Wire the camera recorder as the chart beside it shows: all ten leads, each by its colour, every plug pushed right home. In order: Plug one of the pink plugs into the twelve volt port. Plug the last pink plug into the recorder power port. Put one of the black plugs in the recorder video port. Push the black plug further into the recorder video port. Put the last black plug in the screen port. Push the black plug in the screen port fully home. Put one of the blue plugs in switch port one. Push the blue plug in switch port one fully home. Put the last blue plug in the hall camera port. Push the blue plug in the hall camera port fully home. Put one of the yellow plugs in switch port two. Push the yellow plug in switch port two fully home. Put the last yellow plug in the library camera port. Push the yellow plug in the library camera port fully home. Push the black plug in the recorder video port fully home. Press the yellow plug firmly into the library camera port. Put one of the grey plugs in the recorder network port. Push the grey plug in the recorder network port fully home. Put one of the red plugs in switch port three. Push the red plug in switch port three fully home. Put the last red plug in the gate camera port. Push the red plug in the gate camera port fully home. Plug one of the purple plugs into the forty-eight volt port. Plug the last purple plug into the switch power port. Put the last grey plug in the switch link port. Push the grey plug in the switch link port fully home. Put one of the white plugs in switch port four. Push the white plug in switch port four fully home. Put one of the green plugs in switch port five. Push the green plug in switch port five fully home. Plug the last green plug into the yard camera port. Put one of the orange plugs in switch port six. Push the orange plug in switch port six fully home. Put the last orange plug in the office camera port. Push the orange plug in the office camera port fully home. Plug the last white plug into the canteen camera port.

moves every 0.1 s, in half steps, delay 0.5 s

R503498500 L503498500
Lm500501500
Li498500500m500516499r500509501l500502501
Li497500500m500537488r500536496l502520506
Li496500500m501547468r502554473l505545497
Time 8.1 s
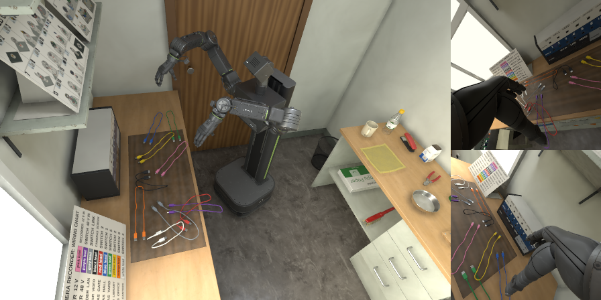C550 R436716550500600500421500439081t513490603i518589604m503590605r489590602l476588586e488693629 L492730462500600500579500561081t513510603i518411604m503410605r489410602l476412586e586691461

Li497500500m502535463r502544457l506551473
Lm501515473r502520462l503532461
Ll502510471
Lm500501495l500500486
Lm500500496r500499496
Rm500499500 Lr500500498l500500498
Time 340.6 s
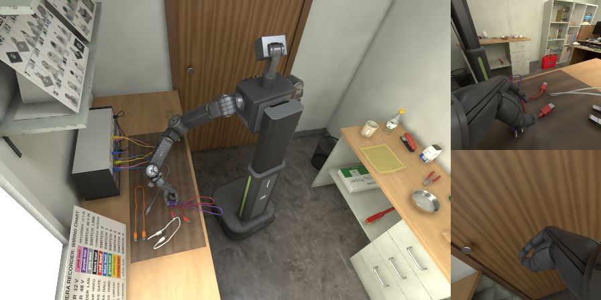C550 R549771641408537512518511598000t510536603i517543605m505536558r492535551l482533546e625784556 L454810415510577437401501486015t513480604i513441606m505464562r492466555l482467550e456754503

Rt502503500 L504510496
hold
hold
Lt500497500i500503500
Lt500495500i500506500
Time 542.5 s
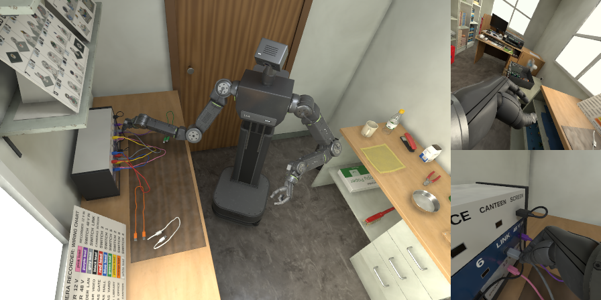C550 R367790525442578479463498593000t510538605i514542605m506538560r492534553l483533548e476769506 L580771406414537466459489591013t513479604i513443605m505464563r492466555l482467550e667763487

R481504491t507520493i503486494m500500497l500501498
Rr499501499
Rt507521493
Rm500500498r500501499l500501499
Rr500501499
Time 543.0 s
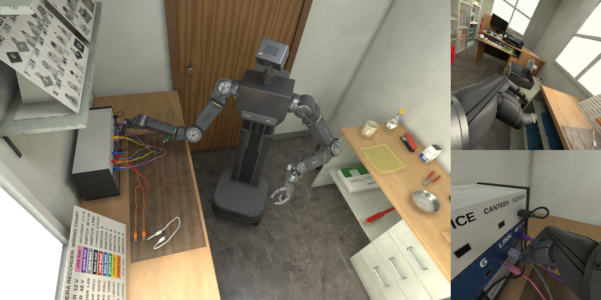C550 R367789524442579479463498593000t507537605i515539604m505539557r492533550l482533545e475768506 L581771406414537466459489591013t513479604i513443605m505464563r492466555l482467550e667763487

R487504496r500501499
Rr500501499
Rr500501499
hold
hold
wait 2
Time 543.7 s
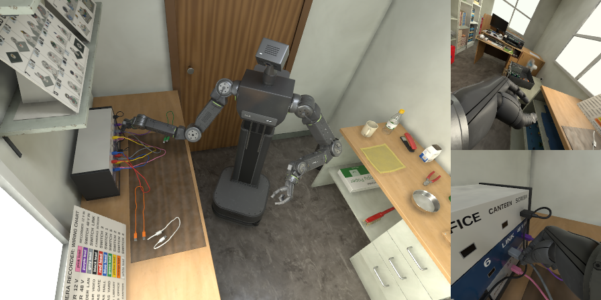C550 R366789524442579479463498593000t507537605i515538604m505540555r492535547l482535543e474767506 L581771406414537466459489591013t513479604i513443605m505464563r492466555l482467550e667763487

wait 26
R490504499
R494502500
R497502500
R500500500t507519493
Rt506512496i501493497m500499500r500500501l500500501
Rt506497499i499506500m500498504r500499503l500499502
R500500503t506487500i498515501m500496506r500498507l501498506
Rt506486500i498515501m500498506r500499505l500499504
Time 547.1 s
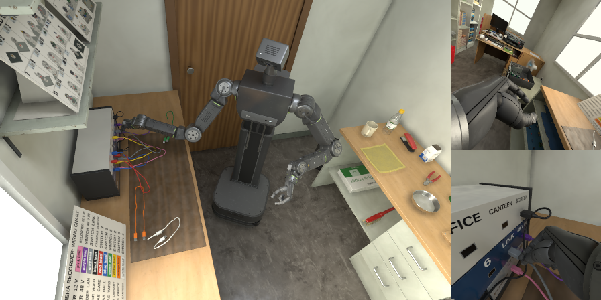C550 R366789524442579479463498593000t507537605i515539604m505540555r492536547l482535543e474767506 L581771406414537466459489591013t513479604i513443605m505464563r492466555l482467550e667763487

Ri498514501m500500502
Ri498513502m500500502r500500502l500500501
Rt500499500i499513502m500500501l500500501
Ri498513502r500500502l500500501
R503498506i498513502l500500501
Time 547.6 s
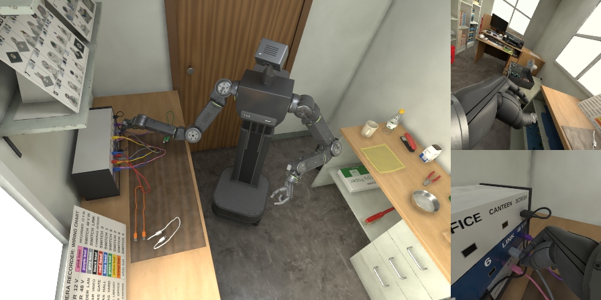C550 R366789523442578479463498593000t511531604i514545604m505536560r492534552l482533547e475767506 L580771406414537466459489591013t513479604i513443605m505464563r492466555l482467550e667763487

R507494507i498513502l501500501
R513488506i499512502
R520480505i501498500
R533462505i501493500
R546446509i501492499
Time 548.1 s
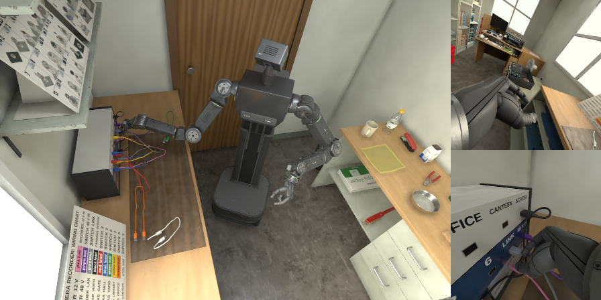C550 R366789523442578478463498593008t513523605i513552604m505537562r492534555l482533549e475768505 L580771406414537466459489591013t513479604i513443605m505464563r492466555l482467550e667763487

R560430511
R567422515i500498500
R562428512e529508486
R549444512
R530466508
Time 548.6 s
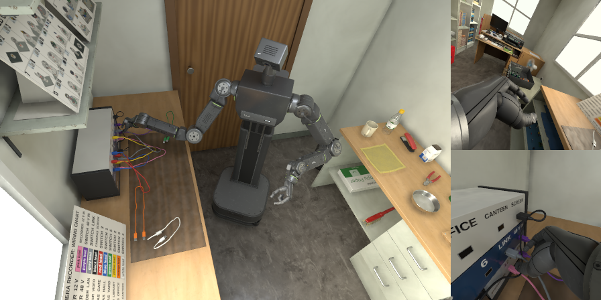C550 R369786524442578479463498593012t513524605i513560606m505537562r492534555l482533550e477768505 L580771406414537466459489591013t513479604i513443605m505464563r492466555l482467550e667763487

hold
R506494503
hold
hold
hold
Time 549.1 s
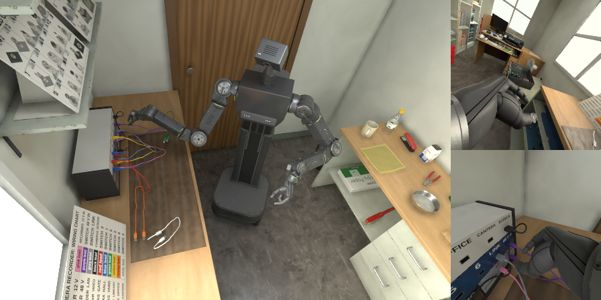C550 R380773526442578479463498593010t513524605i513556606m505537562r492534555l482533550e483770501 L580771406414537466459489591013t513479604i513443605m505464563r492466555l482467550e667763487

hold
R507482504t500498500i500501500
R516466503
R524444494501502496500e495470461
R529436480505504488500e493446430
R526444456510506480500e494420405
R519460437511508472500e495408401
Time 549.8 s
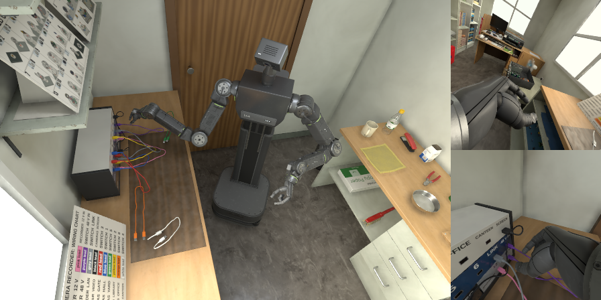C550 R382771527442579479463498593010t513524605i513556606m505537562r492534555l482533550e484770501 L580771406414537466459489591013t513479604i513443605m505464563r492466555l482467550e667763487

R511476434511508472500e497412414
R506486446510508477500e498424434
R503492467e499450459
Re500472479
hold
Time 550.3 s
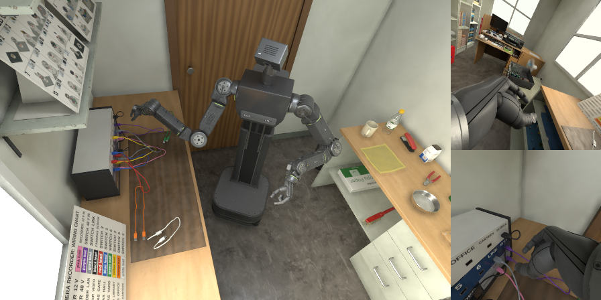C550 R387761523447583482465497594012t513522605i513557606m505537562r492534555l482533550e483760488 L580771406414537466459489591013t513479604i513443605m505464563r492466555l482467550e667763487

hold
hold
hold
hold
R501498501499500499500 B502500504
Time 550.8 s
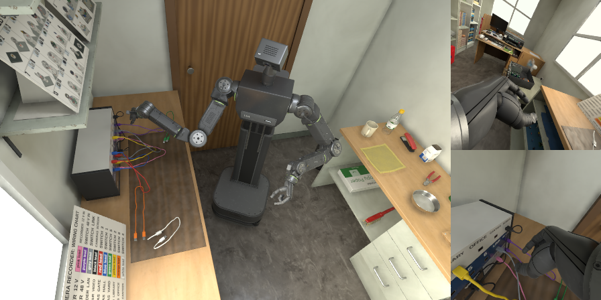C550 R388759514457589489468497595012t513522605i513557606m505537562r492534555l482533550e483750479 L580771406414537466459489591013t513479604i513443605m505464563r492466555l482467550e667763487

B507501514
B515503529
B523505545
B530506558
B534507567
B537508572
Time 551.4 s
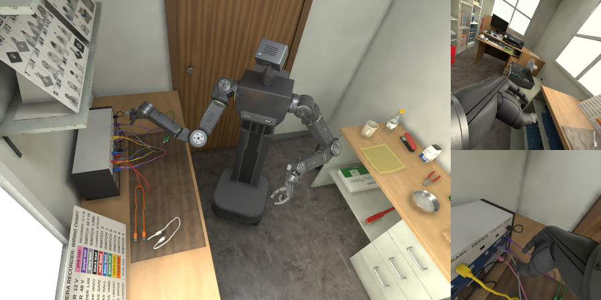C550 R388759513457590488467497594012t513522605i513557606m505537562r492534555l482533550e483749479 L581771406414537465459489590013t513479604i513443605m505464563r492466555l482467550e668763487

B537508574
B536508571
B533507565
B528506556
B522504543
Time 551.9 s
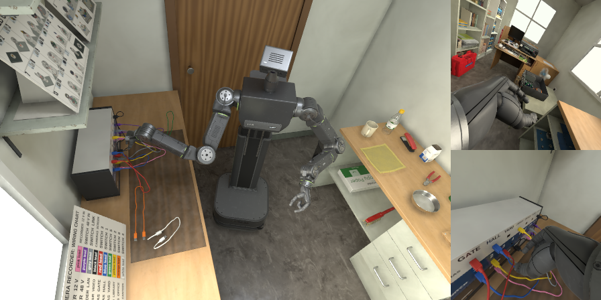C550 R398759456461590479448497585012t513522605i513557606m505537562r492534555l482533550e498749444 L609771394424538447440489579013t513479604i513443605m505464563r492466555l482467550e676763493

B514503528
R497500506500500500500 B506501512
hold
hold
hold
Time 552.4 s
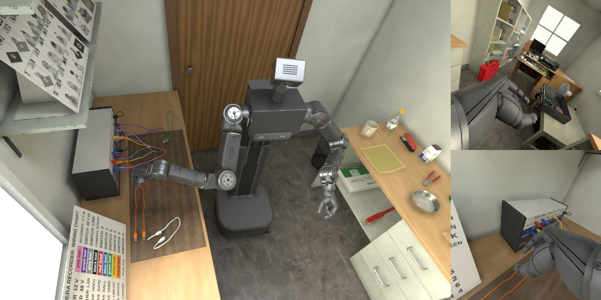C550 R419759407466590472431497572012t513522605i513557606m505537562r492534555l482533550e517749418 L638771390436537433425489565013t513479604i513443605m505464563r492466555l482467550e683763501

hold
hold
hold
hold
hold
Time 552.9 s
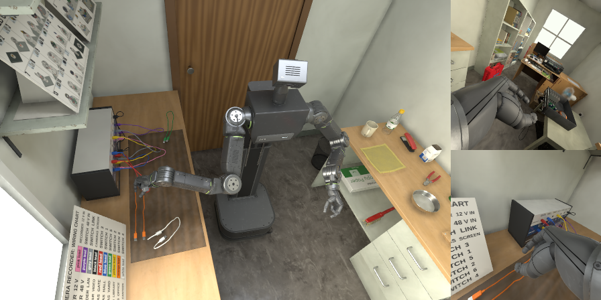C550 R422759400467590470429497570012t513522605i513557606m505537562r492534555l482533550e523749411 L642771391438537431423489563013t513479604i513443605m505464563r492466555l482467550e684763502

hold
hold
R506514497503502497500e510492495
R514532491505502494500e519486490
R524562479509504490500e524492494
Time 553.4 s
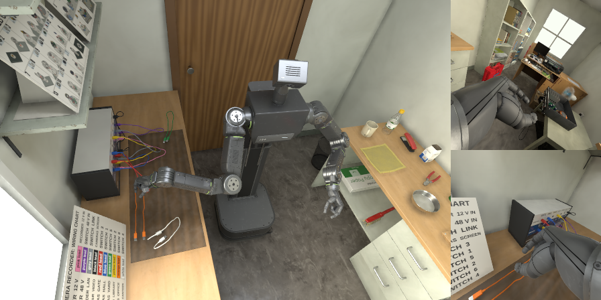C550 R423759400467590471429497570012t513522605i513557606m505537562r492534555l482533550e523749411 L643771390438537431423489563013t513479604i513443605m505464563r492466555l482467550e684763502

R535590470512506484500e525492496
R542610460516508479500e521494497
R546620455516508477500e511498499
R544618454514506478500e503500500
R542608457512504481500e497496497
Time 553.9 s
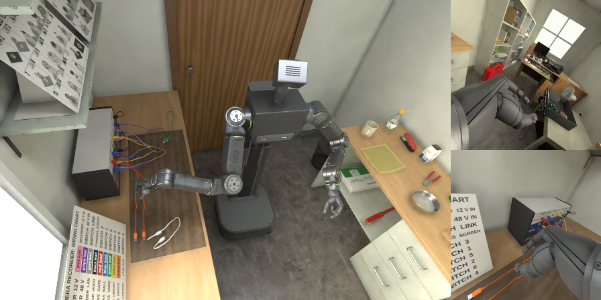C550 R424763399469591473430497571012t513522605i513557606m505537562r492534555l482533550e525748411 L643771390438537431423489563013t513479604i513443605m505464563r492466555l482467550e684763502

R535594459511502485500e491496498
R529578462508500488500
R522560469505500491500
R516542479
R508524488
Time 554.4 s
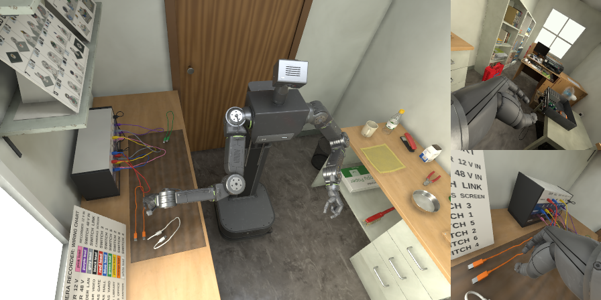C550 R433786390481597484433499574012t513522605i513557606m505537562r492534555l482533550e527748410 L643771390438537431423489563013t513479604i513443605m505464563r492466555l482467550e684763502

hold
hold
hold
hold
R500498503
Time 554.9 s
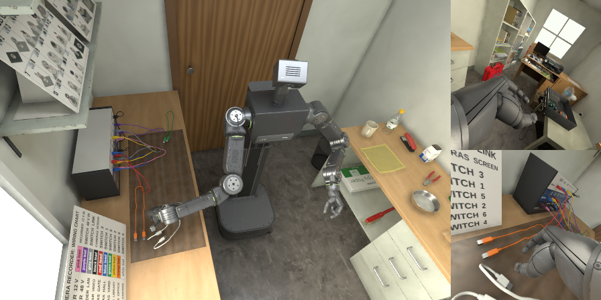C550 R437799384487598488433500574012t513522605i513557606m505537562r492534555l482533550e525748411 L643771390438537431423489563013t513479604i513443605m505464563r492466555l482467550e684763502

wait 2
R501506501501504499500
R503516500501506499500
R504532498501512499500
R507544495500516500500e476500503
R510550492500518500500e473494500
R512548489500514500500e474494499
R512540487
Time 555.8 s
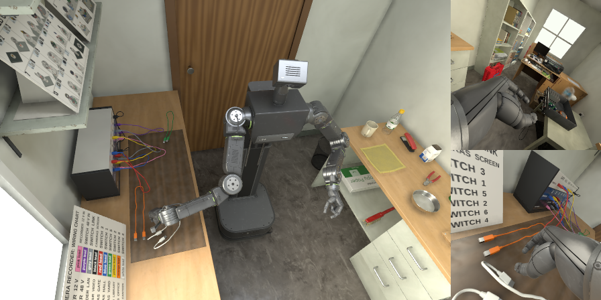C550 R438800384487598488434500575012t513522605i513557606m505537562r492534555l482533550e524748411 L643771390438537431423489563013t513479604i513443605m505464563r492466555l482467550e684763502

R512532487
R509522490
R507516493
hold
hold
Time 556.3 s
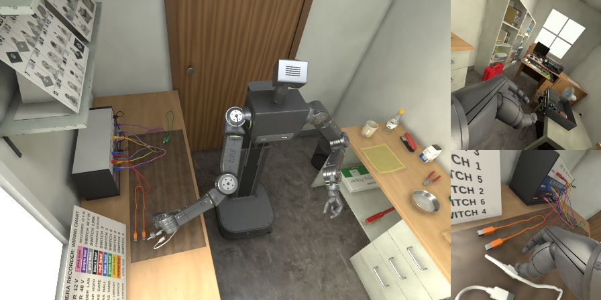C550 R439809382486599491442500581012t513522605i513557606m505537562r492534555l482533550e519748411 L643771390438537431423489563013t513479604i513443605m505464563r492466555l482467550e684763502

R501500501
hold
hold
hold
hold
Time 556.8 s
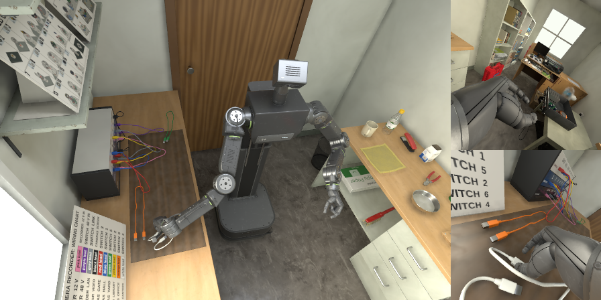C550 R441813380486599491442500582012t513522605i513557606m505537562r492534555l482533550e517749412 L643771390438537431423489563013t513479604i513443605m505464563r492466555l482467550e684763502

R503502500
R504506498500502500500
R506512497
R507518495497502500500
R506518497
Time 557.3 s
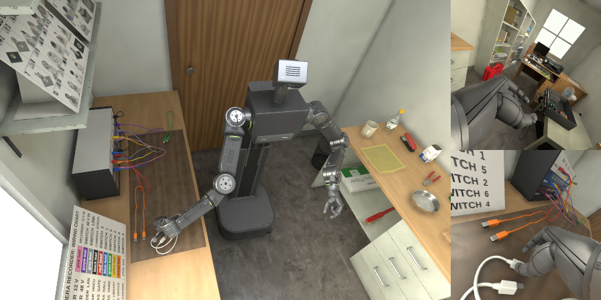C550 R441813380486599490442500581012t513522605i513557606m505537562r492534555l482533550e517749412 L643771390438537431423489563013t513479604i513443605m505464563r492466555l482467550e684763502

R501514499
R500508500500500500500
hold
hold
Rt500503500i500496500
